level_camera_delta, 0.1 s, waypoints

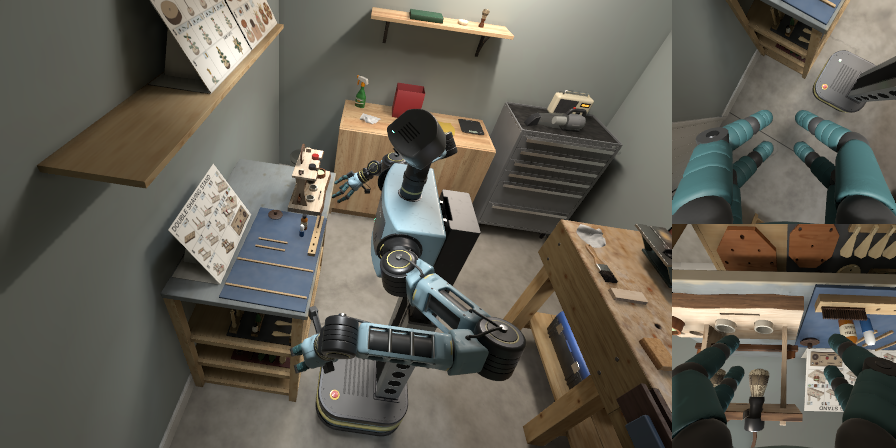R 118 1014 1340, -69 72 9, -10 3 -100, 86, tips 18 -51 131, 19 51 131, -19 51 131, -19 -51 131. L 24 814 414, -22 93 28, 91 10 39, 21, tips 19 18 131, 19 -19 131, -19 -19 131, -19 18 131. Base. Camera 1155, 7 67 74, 99 -11 0

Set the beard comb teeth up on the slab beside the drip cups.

R472505448498504509501t500500500i500500500m500501500r500500500 L500500500500500500501t500500500i500500500m500500500r500500500 B500500500
